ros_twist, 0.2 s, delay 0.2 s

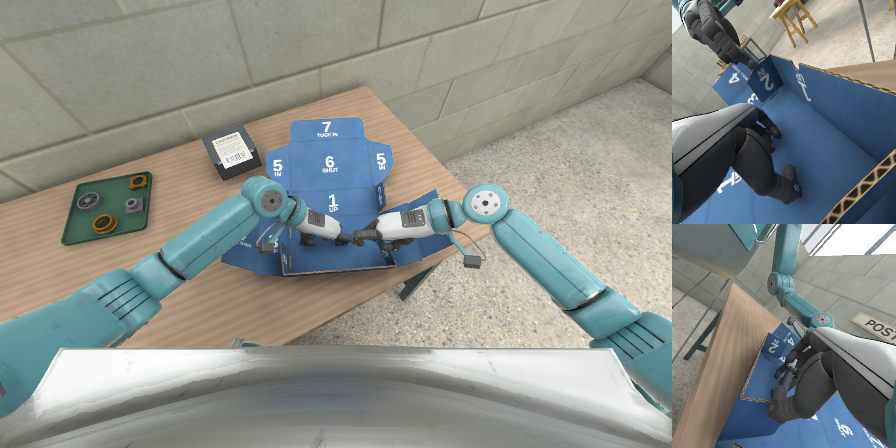R 352 -73 89, -1 43 -90, -2 90 43, 25, tips 13 20 106, 16 77 108, 6 43 74. L 399 27 -1, 1 -1 -100, -3 100 -1, 29, tips 13 -17 107, 16 -78 108, 6 -43 74. Base. Head 0 60. Camera 117 0 595, 50 0 -87, 0 -100 0

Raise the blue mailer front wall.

right_twist: {linear: {x: 0.000, y: 0.000, z: 0.000}, angular: {x: 0.01, y: 0.01, z: -0.01}}
right_gripper: {position: 0.031}
right_thumb: {thumb_x: 0.010, thumb_y: -0.010, thumb_z: 0.003}
right_index: {index_x: 0.000, index_y: 0.000, index_z: 0.000}
right_middle: {middle_x: 0.000, middle_y: 0.000, middle_z: 0.000}
left_twist: {linear: {x: 0.000, y: 0.000, z: 0.000}, angular: {x: 0.00, y: 0.00, z: 0.00}}
left_gripper: {position: 0.030}
left_thumb: {thumb_x: 0.005, thumb_y: -0.004, thumb_z: 0.003}
left_index: {index_x: 0.000, index_y: 0.005, index_z: 0.000}
left_middle: {middle_x: 0.000, middle_y: 0.000, middle_z: 0.000}
cmd_vel: {linear: {x: 0.000, y: 0.000}, angular: {z: 0.00}}
head: {pan: 0.00, tilt: 0.00}
